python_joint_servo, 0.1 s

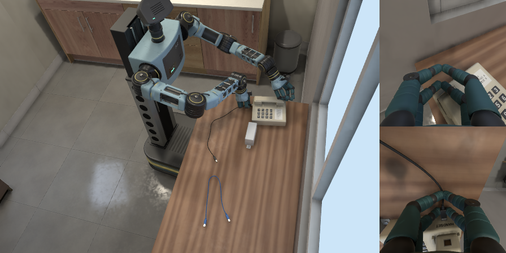R joints 82 9 -102 82 77 -68 -25, 477 49 17, 14 12 -98, -21 97 9, 0, tips 19 -4 129, 19 5 130, -19 12 131, -19 -10 131. L joints 50 18 -42 72 33 -58 103, 697 103 88, 66 -25 -70, -35 -94 1, 0, tips 19 5 130, 19 -8 130, -19 -9 131, -19 3 129. Torso joints 582. Base. Camera 830 -1070 1422, -33 50 -80, 91 40 -13
right.servo_j([1.432, 0.160, -1.774, 1.433, 1.351, -1.182, -0.438])
right.gripper.move(0.000)
right.move_thumb(0.019, -0.004, 0.129)
right.move_index(0.019, 0.005, 0.130)
right.move_middle(-0.019, 0.012, 0.131)
right.move_ring(-0.019, -0.010, 0.131)
left.servo_j([0.867, 0.310, -0.737, 1.258, 0.580, -1.021, 1.805])
left.gripper.move(0.000)
left.move_thumb(0.019, 0.005, 0.130)
left.move_index(0.019, -0.008, 0.130)
left.move_middle(-0.019, -0.009, 0.131)
left.move_ring(-0.019, 0.003, 0.129)
torso.move(0.582)
base.move(0.000, 0.000, 0.000)

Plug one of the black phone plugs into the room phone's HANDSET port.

right.servo_j([1.426, 0.141, -1.768, 1.378, 1.355, -1.176, -0.468])
right.move_thumb(0.019, 0.017, 0.116)
right.move_index(0.019, -0.028, 0.106)
right.move_middle(-0.019, -0.025, 0.107)
right.move_ring(-0.019, 0.026, 0.106)
left.servo_j([0.857, 0.310, -0.744, 1.251, 0.574, -1.010, 1.801])
left.move_thumb(0.019, 0.003, 0.130)
left.move_index(0.019, -0.004, 0.129)
left.move_middle(-0.019, -0.004, 0.129)
left.move_ring(-0.019, 0.005, 0.129)
